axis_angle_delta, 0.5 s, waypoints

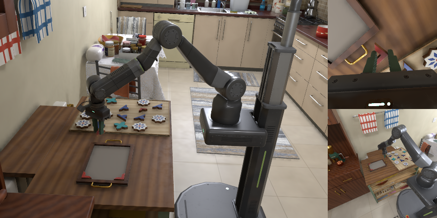R 675 163 56, -1 0 -100, 83 -56 0, 24. Base. Camera 425 1395 787, -3 -90 -44, -100 1 5

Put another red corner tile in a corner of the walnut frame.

position: -0.2 6.9 -0.6; rotation: 0.03 -0.01 -1.00 9.8; gripper: 1.6
base: 0.0 0.0 0.0
